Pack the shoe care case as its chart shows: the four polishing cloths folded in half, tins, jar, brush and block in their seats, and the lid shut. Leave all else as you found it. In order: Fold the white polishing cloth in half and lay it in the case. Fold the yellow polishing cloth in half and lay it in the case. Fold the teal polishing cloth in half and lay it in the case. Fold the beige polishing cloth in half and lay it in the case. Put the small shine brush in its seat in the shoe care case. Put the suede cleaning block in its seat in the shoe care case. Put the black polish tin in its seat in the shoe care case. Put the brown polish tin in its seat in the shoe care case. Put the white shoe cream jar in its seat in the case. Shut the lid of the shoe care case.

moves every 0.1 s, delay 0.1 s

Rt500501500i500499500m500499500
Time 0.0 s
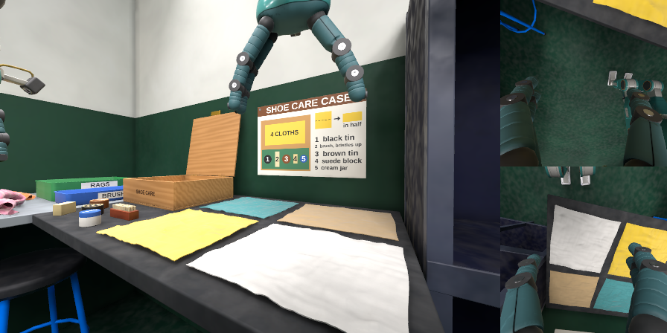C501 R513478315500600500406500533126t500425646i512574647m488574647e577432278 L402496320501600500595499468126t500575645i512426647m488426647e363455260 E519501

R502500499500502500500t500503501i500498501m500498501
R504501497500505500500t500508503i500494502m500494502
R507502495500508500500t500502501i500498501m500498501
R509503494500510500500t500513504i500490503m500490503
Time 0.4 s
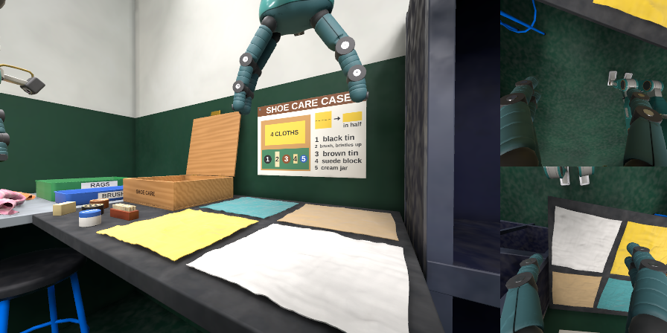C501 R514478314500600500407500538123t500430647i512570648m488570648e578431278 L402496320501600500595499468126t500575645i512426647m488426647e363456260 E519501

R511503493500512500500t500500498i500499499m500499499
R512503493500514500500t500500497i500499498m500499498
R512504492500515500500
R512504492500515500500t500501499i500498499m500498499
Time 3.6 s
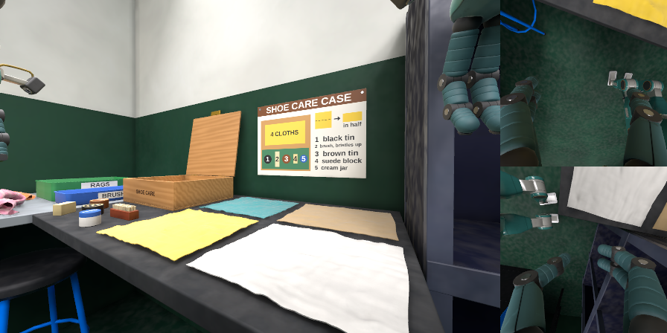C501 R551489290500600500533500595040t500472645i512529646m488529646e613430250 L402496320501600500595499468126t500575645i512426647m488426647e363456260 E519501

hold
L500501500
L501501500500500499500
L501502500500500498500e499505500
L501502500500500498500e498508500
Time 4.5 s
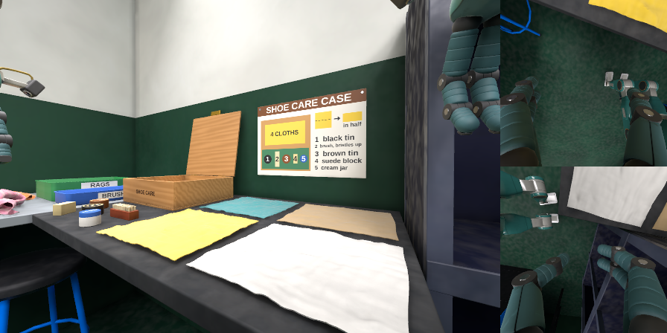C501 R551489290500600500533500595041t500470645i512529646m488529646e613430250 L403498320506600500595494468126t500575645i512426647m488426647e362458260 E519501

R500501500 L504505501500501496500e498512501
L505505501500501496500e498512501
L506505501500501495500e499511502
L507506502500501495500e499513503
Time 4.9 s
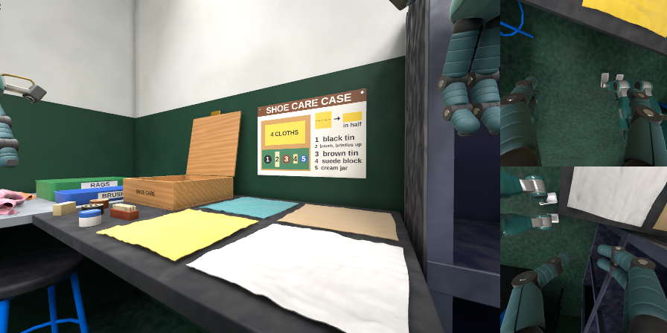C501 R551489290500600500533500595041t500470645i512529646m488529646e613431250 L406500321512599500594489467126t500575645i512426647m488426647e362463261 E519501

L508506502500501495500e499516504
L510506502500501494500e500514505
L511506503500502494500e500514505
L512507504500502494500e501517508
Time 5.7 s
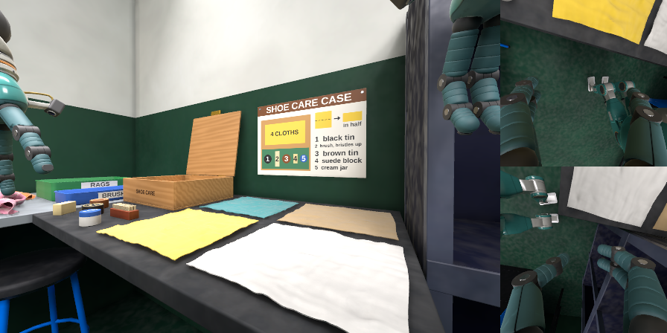C501 R551489290500600500532500595041t500470645i512529646m488529646e613430250 L417505323530595498587472461126t500575645i512426647m488426647e362477266 E519501

L521505505500505493500e506517515
L522504505500506493500e507518516
L524503505500506493500e508517517
L526502505500506494500e510515520
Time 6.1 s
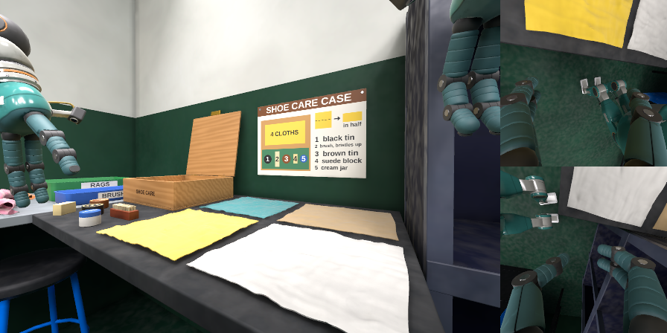C501 R551489290500600500533500595041t500470645i512529646m488529646e613431250 L427508325540592494580462454126t500575645i512426647m488426647e365485273 E519501

L528501505500507494500e511514521
L529500504500509494500e511513520
L530500503501510494500e513513521
L531499502501511495500e515509524
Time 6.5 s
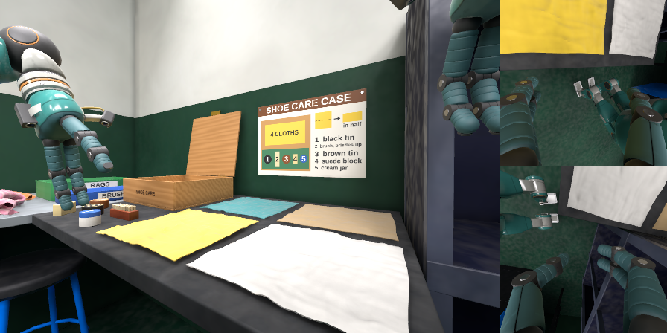C501 R551489290500600500533500595041t500470645i512529646m488529646e613431250 L440508327547588489570456444126t500575645i512426647m488426647e370490282 E519501

L533498500501512496500e516508525
L533497499502513496500e517507524
L533496498503514496500e518504524
L533495497503514497500e518500524
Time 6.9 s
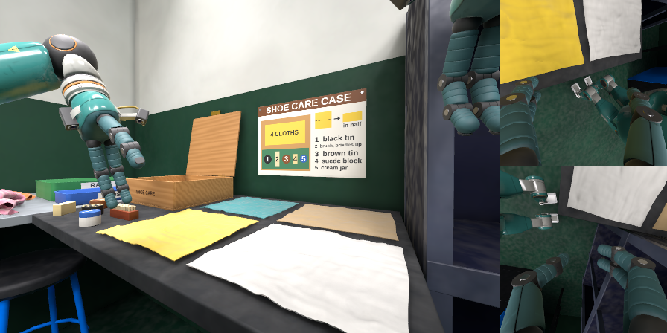C501 R551489290500600500533500595041t500470645i512529646m488529646e613431250 L455507327549585482555453431126t500575645i512426647m488426647e377494293 E519501

L533495495503514498500e520498525
L532494494504514498500e521496524
L531493494504514498500e520494522
L530492493505514499500e521491522
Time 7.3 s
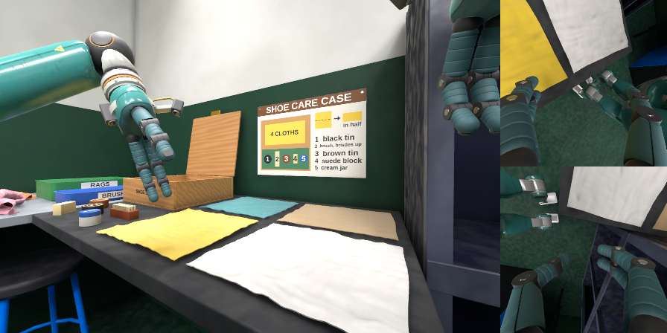C501 R551489290500600500533500595041t500470645i512529646m488529646e613431250 L469504324547585475536456418126t500575645i512426647m488426647e386493304 E519501

L528492492505514500500e521488521
L526492491505514501500e521486520
L524492490505513502500e520484518
L522492490505513502500e519482516
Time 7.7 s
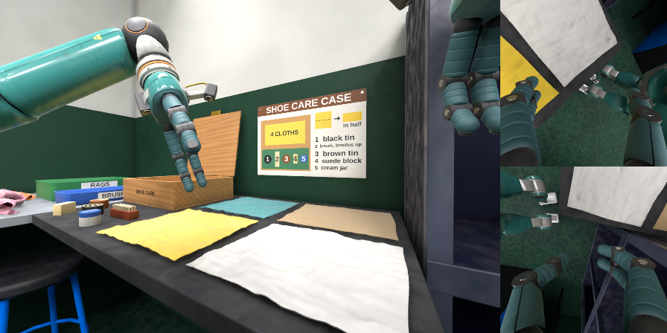C501 R551489290500600500533500595041t500470645i512529646m488529646e613431250 L482501320540588473518464409126t500575645i512426647m488426647e395487313 E519501

L520492490505513502500e518481514
L518492490506512503500e518481513
L516492490506511503500e517479511
L514493491506510503500e517478509
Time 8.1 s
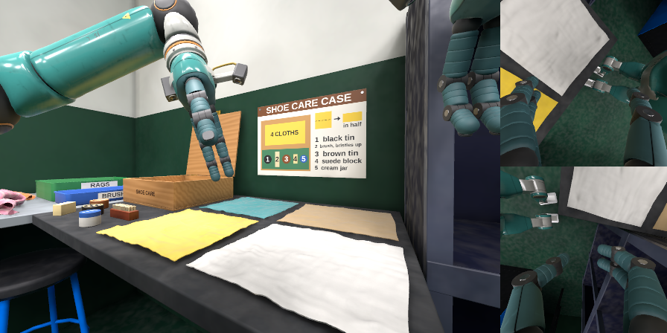C501 R551489290500600500533500595041t500470645i512529646m488529646e613431250 L490497315530592474501472404126t500575645i512426647m488426647e405479320 E519501

L513493492506510504500e516477508
L511494492506509504500e515476506
L509494493506508504500e515479505
L508494494506508504500e513478504
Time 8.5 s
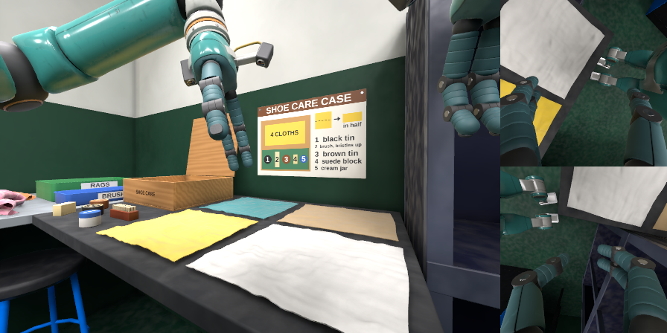C501 R551489290500600500533500595041t500470645i512529646m488529646e613431250 L495495312521595479488481403126t500575645i512426647m488426647e412469324 E519501

L506495495506507504500e511478501
L505495495506506504500e510477500
L504495495505506504500e511480500
L503495496505505504500e509481499
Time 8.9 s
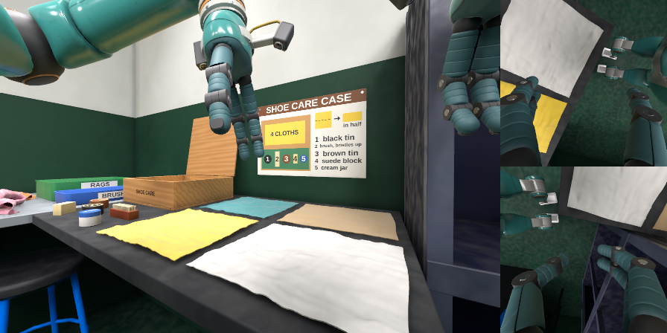C501 R551489290500600500533500595041t500470645i512529646m488529646e613431250 L497492310513598486478489403126t500575645i512426647m488426647e417459325 E519501

L502496498505505504500e508481498
L502496498504504503500e507484498
L501496498504503503500e505484497
L500497499504503503500e505486497
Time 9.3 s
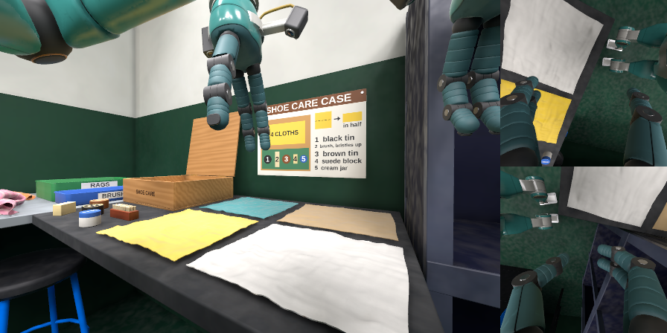C501 R551489290500600500533500595041t500470645i512529646m488529646e613431250 L498491309506600493472495404126t500575645i512426647m488426647e421451324 E519501

L500497499503503503500e504487497
L500497499503502502500
L500497499502501502500e503492498
L500498499502501502500e503492498
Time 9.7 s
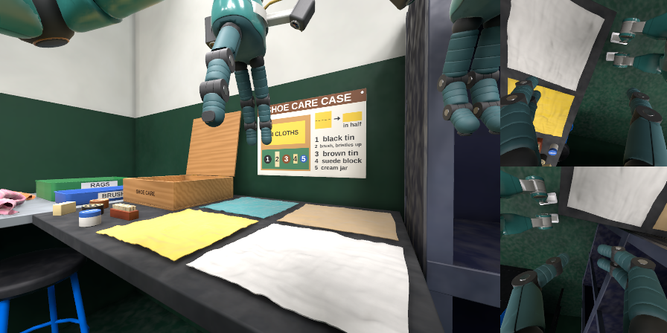C501 R551489290500600500533500595041t500470645i512529646m488529646e613431250 L498489308502600498469498405126t500575645i512426647m488426647e423445323 E519501

L500499500502501501500e502494498
L500499500501501501500e501494498
hold
hold
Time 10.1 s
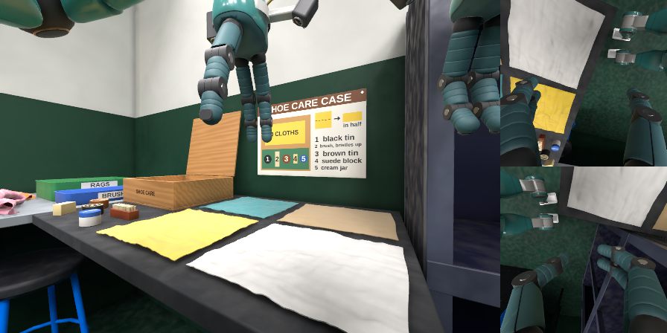C501 R551489290500600500533500595041t500470645i512529646m488529646e613431250 L498489308500600500468500405126t500575645i512426647m488426647e424442322 E519501

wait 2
B500501499
B503504497
B506510492
B510516486
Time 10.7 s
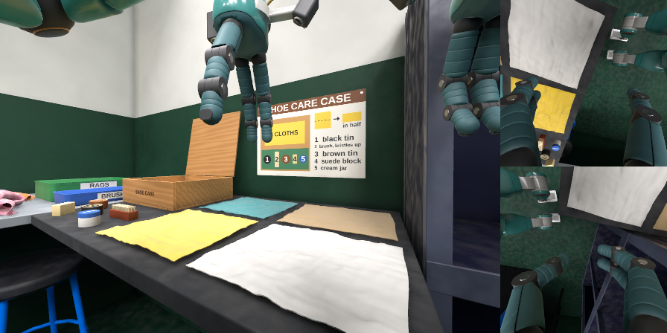C501 R551489290500600500533500595041t500470645i512529646m488529646e613431250 L498489308500600500468500405126t500575645i512426647m488426647e424442322 E519501

R499500501500500500500 B514521482
B517526478
B520530475
R499500501 B522532472
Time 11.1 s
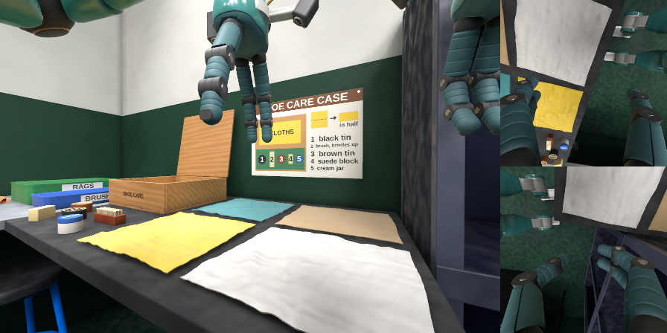C501 R551489290500600500533500595041t500470645i512529646m488529646e613431250 L498489308500600500468500405126t500575645i512426647m488426647e424442322 E519501

B522533471
B522534471
B521533472
B520531474
